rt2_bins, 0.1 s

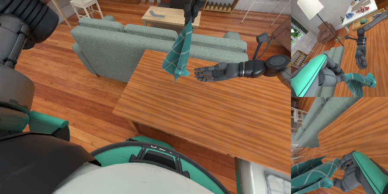R 500 -127 936, -24 97 -8, 60 9 -80, 30, tips 15 24 124, 21 69 125, 4 69 125, -12 70 122, -27 72 109. L 522 -19 1122, 0 -8 -100, -50 86 -7, 0, tips 14 -40 125, 21 -51 126, 4 -51 126, -13 -47 121, -27 -49 110. Base. Head 15 54. Camera 123 19 1276, 46 15 -87, 26 -97 -3

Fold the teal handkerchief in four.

0 127 130 128 126 142 131 174 128 128 128 128 128 128 128 128 128 128 128 128 128 128 128 128 128 128 128 128 128 255 128 128 128 128 128 128 128 128 128 128 128 128 128 128 128 128 128 128 128 128
